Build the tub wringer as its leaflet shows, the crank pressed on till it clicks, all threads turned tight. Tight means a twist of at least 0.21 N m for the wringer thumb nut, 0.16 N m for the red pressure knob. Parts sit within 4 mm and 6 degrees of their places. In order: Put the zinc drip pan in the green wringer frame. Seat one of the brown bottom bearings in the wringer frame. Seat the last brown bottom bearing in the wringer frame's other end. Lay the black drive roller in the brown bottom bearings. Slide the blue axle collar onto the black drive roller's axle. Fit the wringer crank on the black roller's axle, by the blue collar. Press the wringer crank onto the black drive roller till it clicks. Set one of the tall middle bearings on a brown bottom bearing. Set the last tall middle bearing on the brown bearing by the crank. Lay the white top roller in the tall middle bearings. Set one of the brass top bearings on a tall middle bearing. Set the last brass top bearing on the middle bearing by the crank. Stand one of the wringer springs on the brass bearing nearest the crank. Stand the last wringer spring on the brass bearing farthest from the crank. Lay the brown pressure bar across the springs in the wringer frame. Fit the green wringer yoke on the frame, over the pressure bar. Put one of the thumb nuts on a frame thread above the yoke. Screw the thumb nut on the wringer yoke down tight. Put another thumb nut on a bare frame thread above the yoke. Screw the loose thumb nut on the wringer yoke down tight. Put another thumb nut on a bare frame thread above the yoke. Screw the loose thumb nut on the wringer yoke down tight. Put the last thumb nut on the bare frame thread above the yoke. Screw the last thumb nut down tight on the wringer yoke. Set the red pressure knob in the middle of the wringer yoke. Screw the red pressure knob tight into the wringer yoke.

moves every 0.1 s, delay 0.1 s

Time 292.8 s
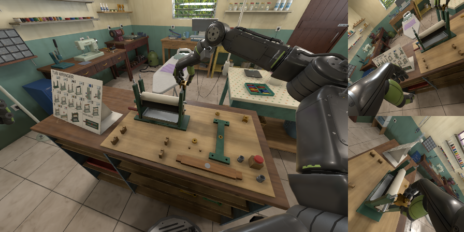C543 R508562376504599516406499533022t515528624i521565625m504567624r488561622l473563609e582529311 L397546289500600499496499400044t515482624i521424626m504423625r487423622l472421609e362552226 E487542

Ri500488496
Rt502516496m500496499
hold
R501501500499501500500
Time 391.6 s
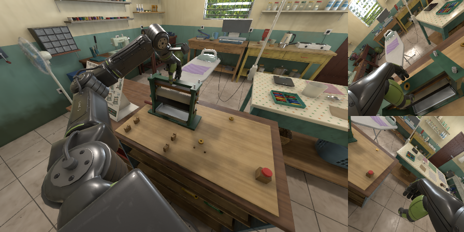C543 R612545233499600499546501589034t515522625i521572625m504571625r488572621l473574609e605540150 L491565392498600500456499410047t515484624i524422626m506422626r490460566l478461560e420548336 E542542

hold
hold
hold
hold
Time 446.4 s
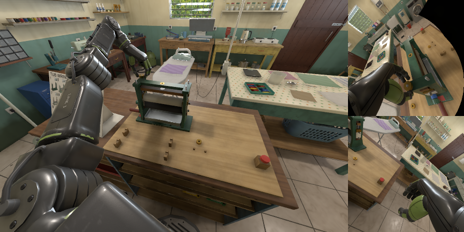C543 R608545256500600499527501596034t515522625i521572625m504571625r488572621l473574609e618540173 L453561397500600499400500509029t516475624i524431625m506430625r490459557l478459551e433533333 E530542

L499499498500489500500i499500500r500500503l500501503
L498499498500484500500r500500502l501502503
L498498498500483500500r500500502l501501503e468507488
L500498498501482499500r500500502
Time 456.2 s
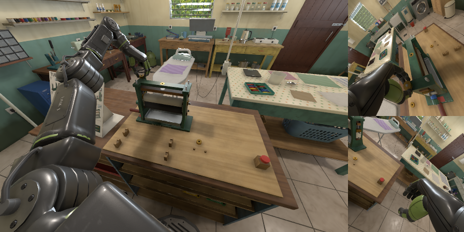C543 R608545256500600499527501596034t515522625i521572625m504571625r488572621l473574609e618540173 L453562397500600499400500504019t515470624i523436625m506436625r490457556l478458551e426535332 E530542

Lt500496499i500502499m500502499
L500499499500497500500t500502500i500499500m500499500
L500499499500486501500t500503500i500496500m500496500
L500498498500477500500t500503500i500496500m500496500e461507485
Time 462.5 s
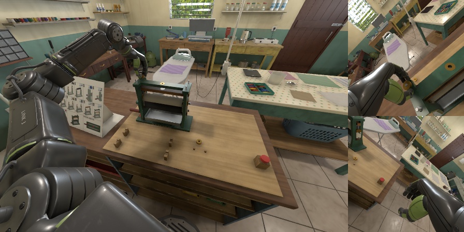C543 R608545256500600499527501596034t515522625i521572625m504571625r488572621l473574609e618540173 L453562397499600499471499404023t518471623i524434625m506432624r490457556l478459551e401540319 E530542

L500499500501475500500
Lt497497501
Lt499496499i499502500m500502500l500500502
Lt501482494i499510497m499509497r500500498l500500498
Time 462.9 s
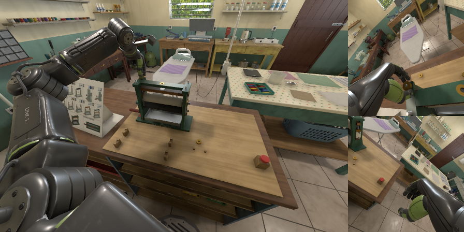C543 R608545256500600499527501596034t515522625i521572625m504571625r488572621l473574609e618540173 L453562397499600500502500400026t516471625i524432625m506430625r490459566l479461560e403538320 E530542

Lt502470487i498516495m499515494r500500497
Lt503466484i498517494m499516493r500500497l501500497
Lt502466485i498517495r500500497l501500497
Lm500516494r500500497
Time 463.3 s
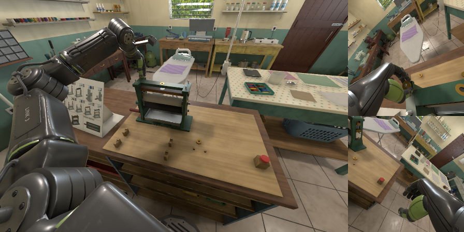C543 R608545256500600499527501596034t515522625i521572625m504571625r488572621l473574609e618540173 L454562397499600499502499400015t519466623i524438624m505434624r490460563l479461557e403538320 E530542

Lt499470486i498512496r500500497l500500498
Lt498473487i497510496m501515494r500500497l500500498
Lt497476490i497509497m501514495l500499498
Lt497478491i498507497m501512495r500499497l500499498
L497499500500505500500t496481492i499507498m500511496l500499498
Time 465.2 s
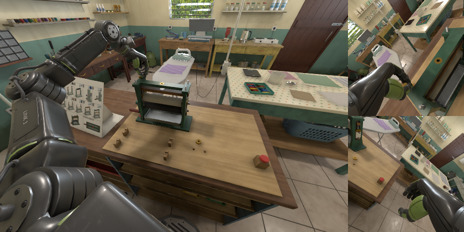C543 R608545256499600499527501596034t515522625i521572625m504571625r488572621l473574609e617540173 L454562396500600499438499422003t524457622i522444623m507435625r490457556l478458551e401540319 E530542

Lt490519503
Lt490516502m500497501r500500502l500500502
Lt496506500m500499500r500500502
Lt500499500l500500502
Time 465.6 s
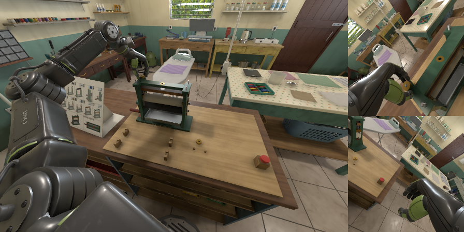C543 R608545256500600499527501596034t515522625i521572625m504571625r488572621l473574609e618540173 L453562397500600499439499421030t514477625i523431625m507431625r490459562l478460556e401540319 E530542

Lt502497500r500500502
Ll501500502
Lr500500502
Lt500499500
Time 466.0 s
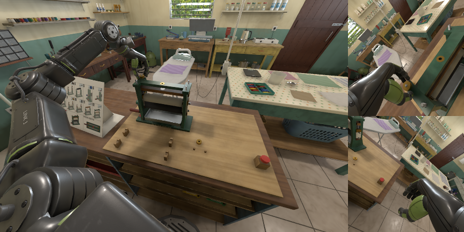C543 R608545256500600499527501596034t515522625i521572625m504571625r488572621l473574609e618540173 L453562397500600499438499421030t515476625i523431625m506431625r490459565l478461559e401540319 E530542

Lr500501501
L499498499500494500500t500501500i500499500m500499500
L498498499500481500500
L498498499500470500500i500499500
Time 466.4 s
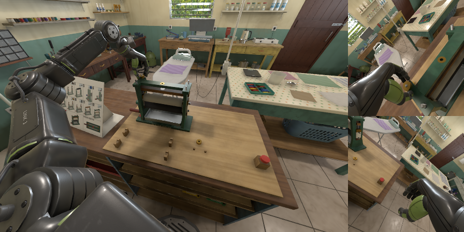C543 R608545256500600499527501596034t515522625i521572625m504571625r488572621l473574609e618540173 L453562397500600499444499417030t515476625i523431625m506430625r490460566l479460560e401540319 E530542

L499499499500466500500
L500499499500471500500
L501498499500484500500
hold
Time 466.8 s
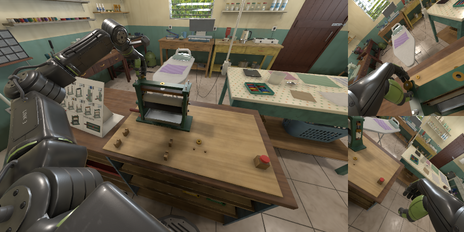C543 R608545256500600499527501596034t515522625i521572625m504571625r488572621l473574609e618540173 L453562397500600499485499401032t515477625i523430625m506430625r490460566l479460560e401540319 E530542

L500499499500499500500
hold
L499499498
hold
L498499499
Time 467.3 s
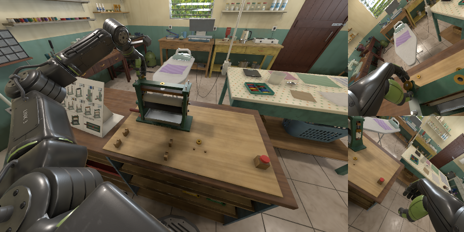C543 R608545256500600499527501596034t515522625i521572625m504571625r488572621l473574609e618540173 L453562397500600499487499401032t515477625i523430625m506430625r490460566l479460560e402539319 E530542

L497499499t500495500i500503500m500503500
Lt500494500i500505500m500505500
Lt500494500
Lt500495500i500505500m500505500
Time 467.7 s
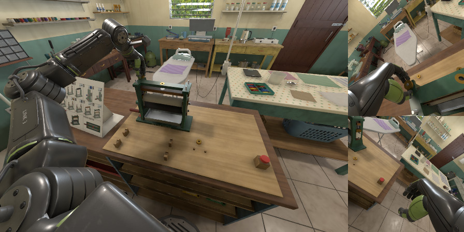C543 R608545256500600499527501596034t515522625i521572625m504571625r488572621l473574609e618540173 L452562397500600499486499401024t515472625i524433625m506433625r490460566l479460560e401540319 E530542

Lt500497499i500502500m500501500
Lt502484494i499508497m499506497r500499498l500500498
Lt503472489i498514495m499511495r500500497
Lt503472489i498515495m499511495l501500497
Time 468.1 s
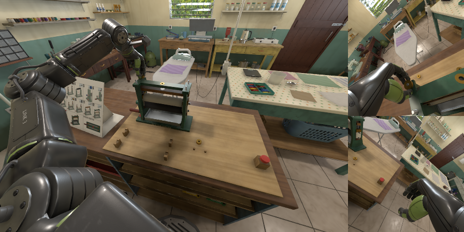C543 R608545256500600499527501596034t515522625i521572625m504571625r488572621l473574609e618540173 L452562397500600499487499401019t515469624i524434625m506437624r490460565l479460559e401540319 E530542

Lt503471489i498517495m500510496r500500497
Lt502477492i498514496m500507498r500500497l501499498
Lt502480493i498512496m500505498r500500497l500500498
L500498499500501500500t502479493i498513496m500506498r500500497l500500498
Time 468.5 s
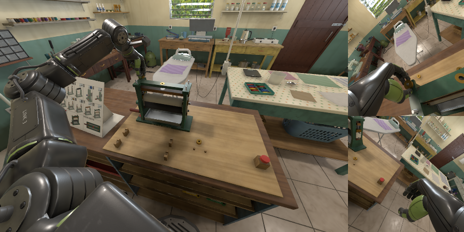C543 R608545256500600499527501596034t515522625i521572625m504571625r488572621l473574609e618540173 L452562397500600499487499401017t515469624i524434625m506438624r490460562l479460556e401540319 E530542

L500498500500513500500t502478492l500500498e498498498
L500498500500528500500t502479492r500499497l500499498
L500498499501525500500t501480493i498512496m500505498l500499498
Lt498481493i498513496m500503498r500499498l500499498
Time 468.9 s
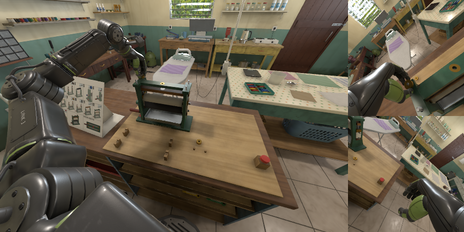C543 R608545256500600499527501596034t515522625i521572625m504571625r488572621l473574609e618540173 L452562397500600499463499407017t519469624i524433626m506440624r490460558l478459553e401539318 E530542

L501498499500503500500
Lt495480493i499514496m500502499r500499499l500499499
Lt495479492i499515495m501503499
Lt496481493i499513496
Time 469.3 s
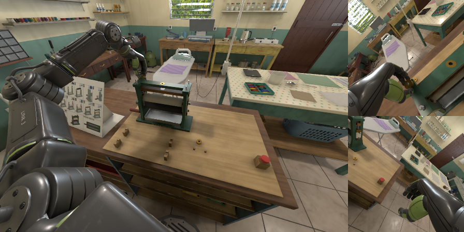C543 R608545256500600499527501596034t515522625i521572625m504571625r488572621l473574609e618540173 L452562397500600499458499409018t519469624i524433626m505440624r490459557l478458551e400540318 E530542

Lt498492498i499505499m500501499
Lt500501500i499499500m499500500r500501500l500501500
Lt500503500i499497500m500497500
Lt500504500i499495500m500495500
hold
Li500499500
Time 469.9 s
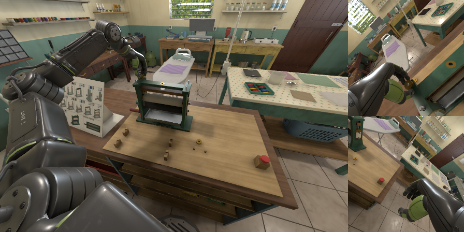C543 R608545256500600499527501596034t515522625i521572625m504571625r488572621l473574609e618540173 L452562397500600499458499409024t520473624i523430626m505437624r490459557l478459551e401540318 E530542

Lt499502500i500502500m500498501r500500502l501500501
Lt497502500m501497501r500501504l501502503
Lm501497501r500500507l501501505
Lt497501500i501500500m501497501l500501503
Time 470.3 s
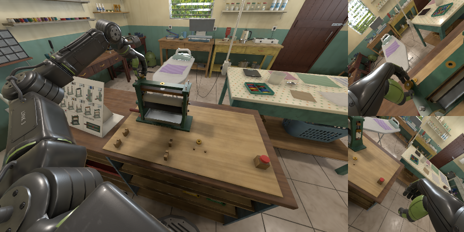C543 R608545256500600499527501596034t515522625i521572625m504571625r488572621l473574609e618540173 L452562397500600499458499409029t518475624i523430626m506433624r490460560l479460553e401540318 E530542

Li501500500l500500502
Lr500500502l500500502
L500499498500498500500r500500502
L501499498500483500500l500500502
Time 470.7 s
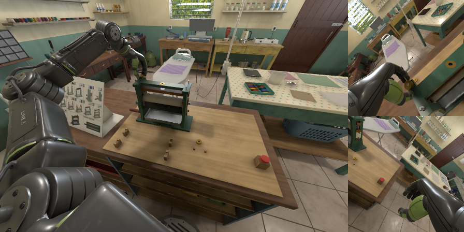C543 R608545256500600499527501596034t515522625i521572625m504571625r488572621l473574609e618540173 L452562397500600499458499409030t516476624i524430626m507431625r490460565l478460557e400540318 E530542

L501499497500464500500t499498500i500503500m500502500l500501502
L502498497501467500500t499495500i500506500m500505500
L501498499501484500500i500506500m500505500
Lt500496500i500506500m500505500
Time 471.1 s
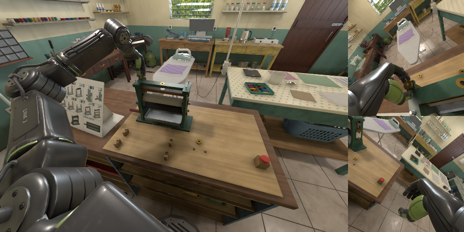C543 R608545256500600499527501596034t515522625i521572625m504571625r488572621l473574609e618540173 L453562397500600500496500400024t515473624i524434626m507434625r490460566l478461559e402539319 E530542

Lt500498500i500501500m500505500
Lt501490497i499506498m500504498
Lt502476491i498513495m499510495r500500497l501499498
Lt504468487i497518494m499514493l501499497
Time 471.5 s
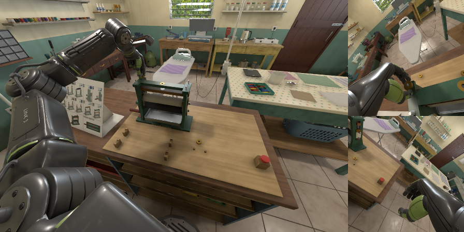C543 R608545256500600499527501596034t515522625i521572625m504571625r488572621l473574609e618540173 L453562397500600499497499400020t515471624i524436626m507437625r490460566l478461559e402539320 E530542

Li497517494r500500497
L500498496t504469487i497518494r500500497l501499498
L500498493t504470488r500500497l501500498
L500499492t504473489i497518494r500500497l500500498
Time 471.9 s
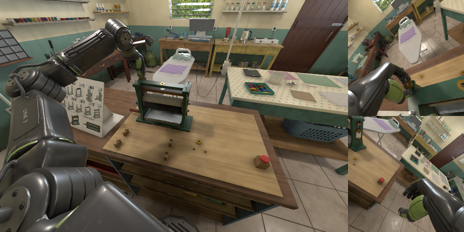C543 R608545256500600499527501596034t515522625i521572625m504571625r488572621l473574609e618540173 L452562396500600500497500400017t515468624i525435626m506437625r490460562l479460556e402539319 E530542

Lt503476490i497517494m499513494r500500497l500500498
Lt503479492i497516495m499513495l500500498
Lt502480493i497518494m500512495r500499497l500499498
L500499495499501500500t502482493l500499498
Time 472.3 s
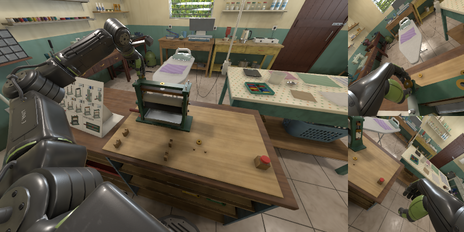C543 R608545255500600499527501596034t515522625i521572625m504571625r488572621l473574609e618540172 L452562395500600500497500400017t515467623i525433626m505436625r491460558l479460553e401539318 E530542

L500499495499512500500t502482494
L499499495499527501500i496518494r499499499l500499499
L499498495499526501500
L500498495499513500500
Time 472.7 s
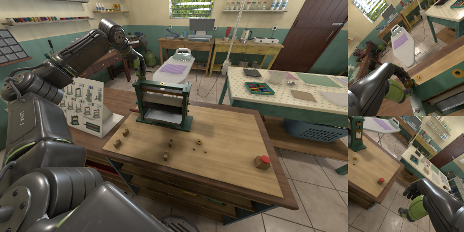C543 R608545255500600499527501596034t515522625i521572625m504571625r488572621l473574609e618540172 L452562395500600500474500403018t519467624i524432626m506437625r490458556l478459551e400540317 E530542

Lt497481493i497521493r500498499
hold
L501499494t495480493i497522493
L500499494499513500500e499498499
L499499495499529500500e501498501
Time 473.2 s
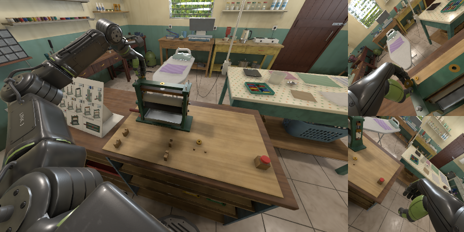C543 R608545255500600499527501596034t515522625i521572625m504571625r488572621l473574609e618540172 L452562395500600500469500405017t519467624i523432626m506437625r490457556l478458551e399541317 E530542

L499499495500527500500t494481492i499520494
L500499495500513500500t493482493i499520494m500509496
Lt491483493i498522493
hold
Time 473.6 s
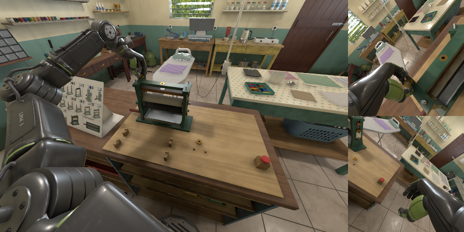C543 R608545255500600499527501596034t515522625i521572625m504571625r488572621l473574609e618540172 L451562396500600500443500418016t519466623i525431627m505438624r490457556l478458551e399540317 E530542

L502498494499502500500t501488496
L501498494499514501500t504489496i495521493m500506497
L501498495499529501500
L501498496500527500500i496518495m500506498
